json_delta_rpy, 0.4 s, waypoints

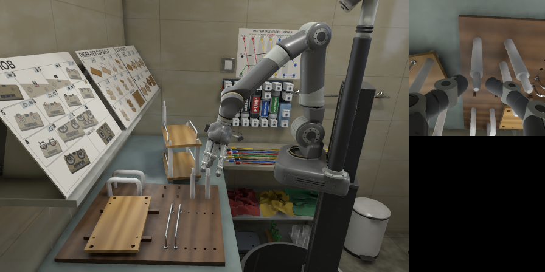R 428 217 156, 27 11 -96, -37 93 0, 23, tips 0 -24 175, 30 125 157, 0 22 178, -30 122 159. Camera 68 1226 647, 34 -88 -33, -93 -37 3

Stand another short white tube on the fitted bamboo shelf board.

{"arm": {"position": {"x": 1.1, "y": 1.1, "z": -7.1}, "rotation": {"roll": 0.1, "pitch": -0.1, "yaw": 0.0}, "thumb": {"thumb_x": 0.0, "thumb_y": -0.4, "thumb_z": 0.2}, "index": {"index_x": 0.0, "index_y": -0.1, "index_z": 0.1}, "middle": {"middle_x": 0.0, "middle_y": -0.7, "middle_z": 0.2}, "ring": {"ring_x": 0.0, "ring_y": 2.7, "ring_z": -2.6}}}
